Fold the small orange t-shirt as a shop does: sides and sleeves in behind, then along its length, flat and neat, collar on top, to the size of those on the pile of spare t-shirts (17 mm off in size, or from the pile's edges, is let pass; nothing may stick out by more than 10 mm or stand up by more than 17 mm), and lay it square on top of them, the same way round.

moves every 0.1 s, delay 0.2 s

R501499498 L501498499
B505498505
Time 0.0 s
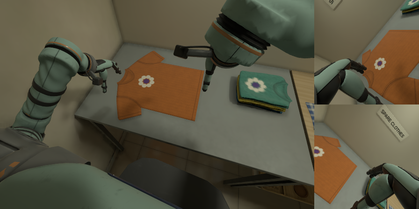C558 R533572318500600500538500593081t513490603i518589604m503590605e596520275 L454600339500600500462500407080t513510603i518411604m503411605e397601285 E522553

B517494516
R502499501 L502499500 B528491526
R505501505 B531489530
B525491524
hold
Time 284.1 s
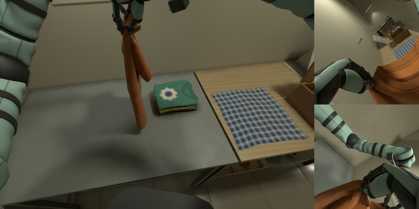C551 R482539339478595521405474517000t514538603i519548605m505544604e578523297 L477541373522597513418525449000t515464604i519453606m506459604e413550312 E508546

hold
R503502498 L504503498
R506508498 L506508498501500499500
R509513498 L508512498
R509515496501500500500 L510514496
R507514490 L508513489500501501500
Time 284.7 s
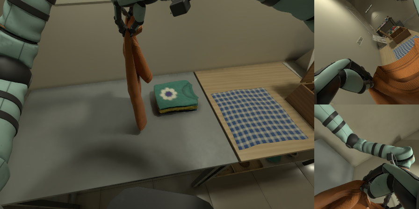C551 R484542339478595521405474517000t514538603i519548605m505544604e580525297 L478544373522596514418526449000t515464604i519453606m506459604e413553312 E508546

R504511482500500499500 L505510481499501501500
R502508473499500498500 L502508473499500502500e490510494
R501506467499500498500 L501506468499500502500
R499507473499500497500 L499507473498500502500
R495510482499500497500 L495510483498500502500
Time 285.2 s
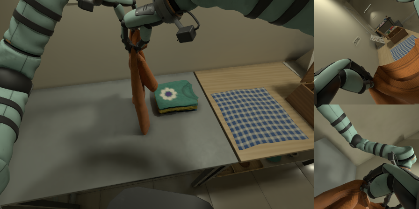C552 R486549330480595522405476518000t514538603i519548605m505544604e586525294 L481551364520597513417524449000t515464604i519453606m506459604e408559309 E508546

R486514490499500497500 L486514490498501503500
R477518493499500497500 L478517494498501503500
R475518494499500497500 L476518495498500503500
R477517493500500497500 L478517494498500502500
R480516493500500498500 L480516494498500502500
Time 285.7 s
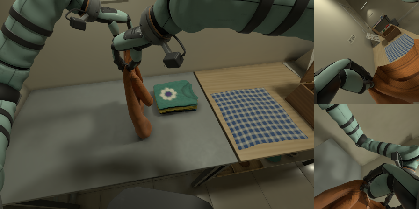C551 R479558323485597520403481518000t514538603i519548605m505544604e578524297 L474559357516598510416519449000t515464604i519453606m506459604e399563304 E508546

R482515494500500499500 L483515495499500502500
R485513496500500499500 L486512496499500502500
R488510498500500499500 L489509497e495509494
R492506498e490502501 L492507498
R496504498e494499501 L495504498
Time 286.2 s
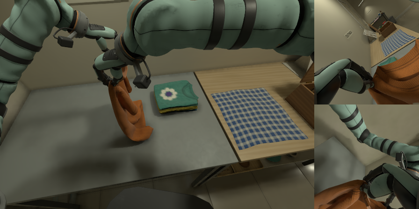C551 R469567321489597520403485518000t514538603i519548605m505544604e568526300 L464568355513599508416515448000t515464604i519453606m506459604e394567298 E508546

R499501498e497500500 L498500498500500501500
Re498502501
R501498498
hold
hold
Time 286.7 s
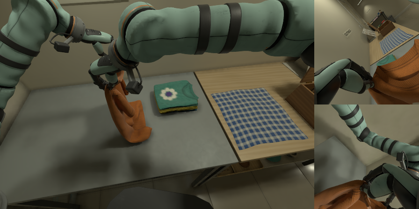C551 R467569321489597520403486518000t514538603i519548605m505544604e567526300 L462570354512599508415515449000t515464604i519453606m506459604e393568297 E508546

R501499499 L502498499
R503498499 L504498499 B500501501
R506498499500501500500 L506498500 B499502502
R507499500 L507499500500501500500 B499504503
R509498500 L510498500 B498505505
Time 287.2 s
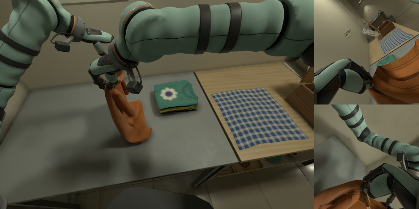C551 R467568321489597520403485518000t514538603i519548605m505544604e567526299 L462570355512599508415514449000t515464604i519453606m506459604e393568297 E508546

R511498501500501500500 L512498502500501500500 B498506506
R513499501500502500500 L515498502500502500500 B498507507
R516499502500502500500 L518498502 B497508509
R518498502500502499500 L520499502501502500500 B497509510
R519498502500502499500 L521498502501502500500 B497511510
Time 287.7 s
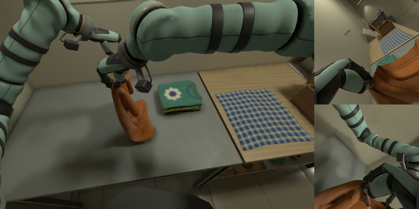C551 R473569322490597520403485521000t514538603i519548605m505544604e573526299 L469570356512599507414514451000t515464604i519453606m506459604e398568301 E508546

R520499502500502500500 L523498502500502500500 B496512511
R521499503500503500500 L524498503500503500500 B496512513
R523498502500503500500 L526498502 B496513514
R525498502500503500500 L529498502501502500500 B495514514
R526499502500503500500 L530498502501503499500e526503512 B495514514
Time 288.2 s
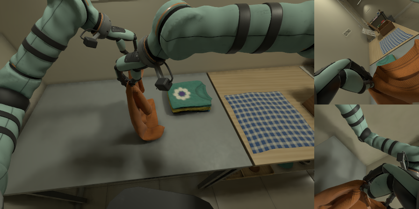C551 R484568324491597521404486525000t514538603i519548605m505544604e582526296 L481570358512599506412514455000t515464604i519453606m506459604e406567307 E508546

R526498502500503499500 L530498502500504499500e528503512 B495514515
R527498502500503499500 L531498502500503500500 B495515515
R528499502500503500500 L531498502501503500500 B495516515
R528499502500503500500 L531498501501503500500 B495516516
R527498501500503500500 L532498501500503500500 B494516516
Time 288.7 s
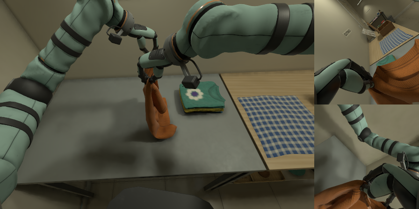C552 R498568326492597521406486530000t514538603i519548605m505544604e594527291 L497569360513599506410514460000t515464604i519453606m506459604e420566313 E508546

R527498500500503500500 L532498500500503499500 B494516516
R528499500500503499500 L531498499501503499500 B495515516
R527499500500503499500 L530498500501503500500 B495515516
R527499500500504500500 L531499500501503500500 B495515515
R526498500500503500500 L529499499500503500500 B495515515
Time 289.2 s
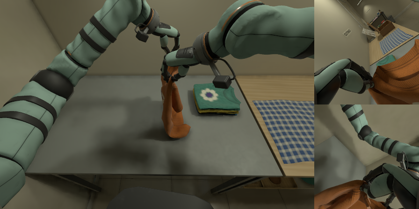C551 R513568327494597522408486536000t514538603i519548605m505544604e606528283 L515569361513599505407514465000t515464604i519453606m506459604e434564317 E508546

R524499499499503500500 L527498499500503499500 B495514514
R522499499500503500500 L526498498501502499500 B496513513
R522498498500503499500 L525498498501502500500 B496513513
R521499498 L524499498501502500500 B496512513
R518499499500502500500 L521499498501502500500 B496511511
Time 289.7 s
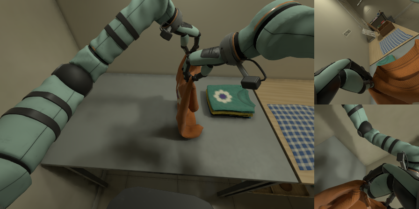C551 R527568328494597522410485541000t514538603i519548605m505544604e615529274 L531569362514599504406514470000t515464604i519453606m506459604e448561317 E508546

R517498499500502500500 L519498498500502499500 B497510510
R515498498500502500500 L517498497500502499500 B497509509
R513499498500502500500 L515498498 B497508508
R511499498 L512498498501501500500 B498507507
R509498498500501499500 L510498498 B498506506
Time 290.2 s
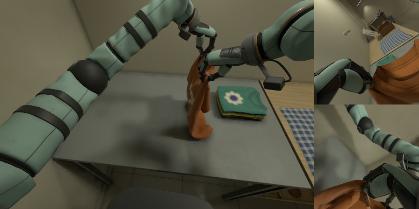C552 R537568327495597522412485545000t514538603i519548605m505544604e620530267 L542570361514599504404514474000t515464604i519453606m506459604e458558316 E508546

R506499499 L508498498500501500500 B498504504
R504499499500501500500 L505498498 B499503503
R503498498
L500499499
hold
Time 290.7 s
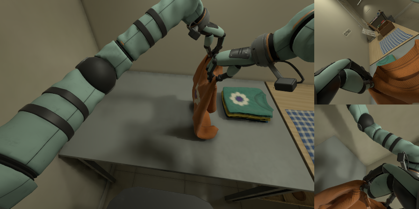C551 R541568327496597522412486546000t514538603i519548605m505544604e623530264 L547569361514599504404514476000t515464604i519453606m506459604e463556316 E508546

L499498498
hold
hold
hold
hold
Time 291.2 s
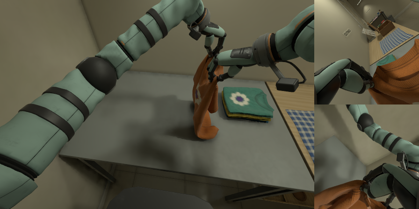C551 R541568327496597522412486546000t514538603i519548605m505544604e623530264 L547569361514599504404514476000t515464604i519453606m506459604e463556316 E508546

hold
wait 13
R494503499 L494502499
R489508500 L489507500
R482513502500500499500 L482513502500500501500
R476518503499500498500 L476518503
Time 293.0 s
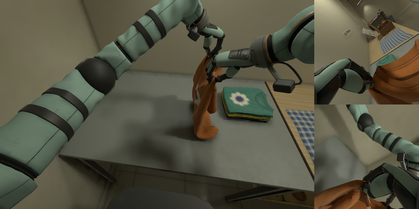C551 R539570327496597522412486546000t514538603i519548605m505544604e621530266 L545571361514599504404514476000t515464604i519453606m506459604e461558316 E508546

R471523503 L471524503499500502500
R467527503499500499500 L468527503
R466528503499500498500 L467528503499500502500
R467528503 L466528503499500502500
R467529503500500499500 L467528503499500502500
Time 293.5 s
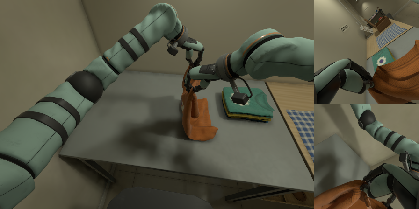C552 R524584329499598520412490546000t514538603i519548605m505544604e612536280 L530585363511599503404511476000t515464604i519453606m506459604e448569316 E508546

R467529503499500499500 L468528503499500502500
R467529503499500499500 L468528503499500502500
R468530503499500499500 L468529504500500502500
R468530503499500499500 L468529504500500502500
R469530503499500499500 L469529503499500502500
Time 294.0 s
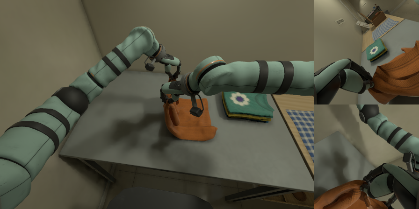C552 R506601331501598517412493546000t514538603i519548605m505544604e596547293 L512602365508600502403508475000t515464604i519453606m506459604e435579312 E508546

R469530504499500499500 L469529503499500502500
R468530504499500499500 L469529503500500502500
R468529503499500500500 L468528503500500502500
R468528503499500500500 L468528503499500502500
R468528504499500499500 L468528503499500502500
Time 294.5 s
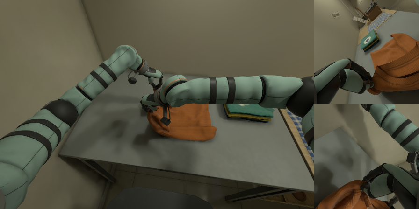C552 R489618334503599514411496546000t514538603i519548605m505544604e578560300 L495619368504600501403505475000t515464604i519453606m506459604e426587307 E508546

R468528504499500499500 L468527503500500502500
R467527504498500500500 L467526504500500502500
R467527504 L467526504500500502500
R469525504499500500500 L469525503500500502500
R471523503 L471522503
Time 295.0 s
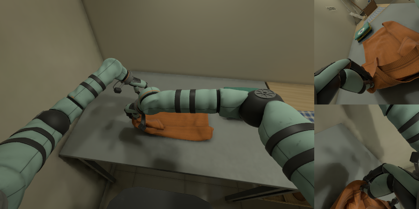C552 R471635336505599510411500546000t514538603i519548605m505544604e557571300 L476635370502600500403502476000t515464604i519453606m506459604e420592302 E508546

R475519503499501501500 L475519502
R480515502 L480514501
R487510501500500501500 L487509501
R492506501 L492505500
L496502499
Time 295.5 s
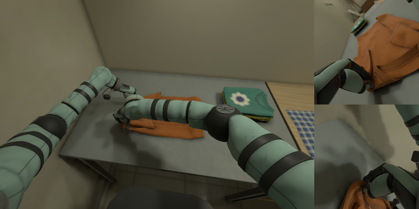C552 R458645338505600508411501546000t514538603i519548605m505544604e540577295 L464645372501600500403501476000t515464604i519453606m506459604e419594300 E508546

R500499499 L499500499500500501500
L501498499
hold
hold
Rt504529481i497476487m499491495 L500498499t503467479i497525486
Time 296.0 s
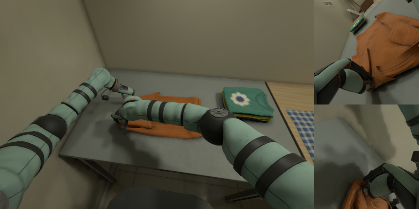C552 R457646338504600508411500546000t514538603i519548605m505544604e538578294 L462646372500600500403500476000t515464604i519453606m506459604e418594300 E508546

R500499499t502519490i498483492m499495497 Lt501477488i498518492m498505497
Rt499501499i499495498m499503500 L500498499t499496498i499504498m498496500
R500498499t499492502i499500500m499505501 L499498499t498504500i500500499m499494501
R499498499t499486502i501505500m499510502 L498498499t499511501i501494500m499487502
R499498499t499489502i500502500m499506502 L498497499500499500500t498507501i501498500m499492502
R498498499t500488501i500507500m500507501 L498497499t499509500i500493500m499492500
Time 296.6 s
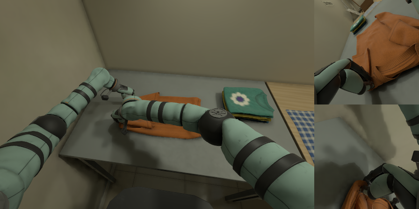C552 R456646339504600508411500546005t513532604i518549605m503549605e537578293 L461646372500600500403500476002t513468604i518452605m504453605e418594300 E508546

R497497499t500497500i500502500m500501500 L497497499t500503500i500498500m500498500
R496494499t500494500i500507500m500505500 L495494499t500507500i500493500m500494500
R494490499t500500499i500502500m500501500 L494491499t500502500i500497500m500498500
R494488499t500494500i500506500m500506500 L494489499t500507500i500493500m500493500
R496486499500501501500t500499500i500501500m500502500 L494488499t500502500i500498500m500499500
